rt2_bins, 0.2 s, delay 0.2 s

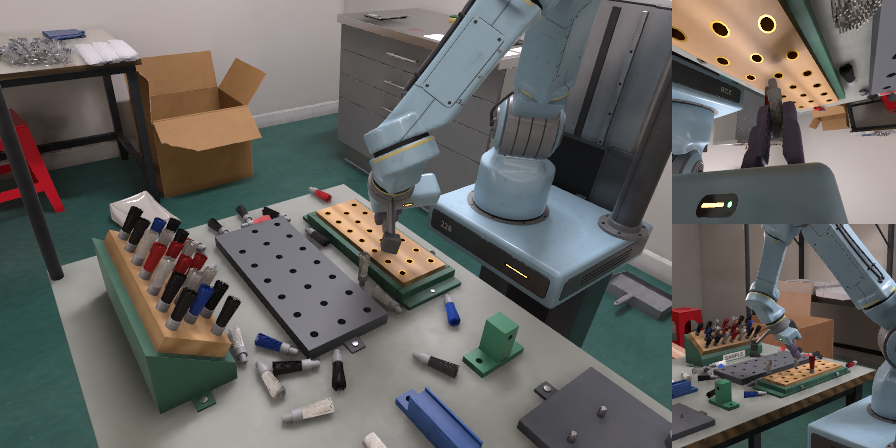R 413 4 887, -26 -41 -88, 91 -40 -8, 13. Base. Camera 879 525 1307, -49 -69 -53, -83 56 3

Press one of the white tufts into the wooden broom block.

0 119 131 126 111 129 119 253 128 128 128
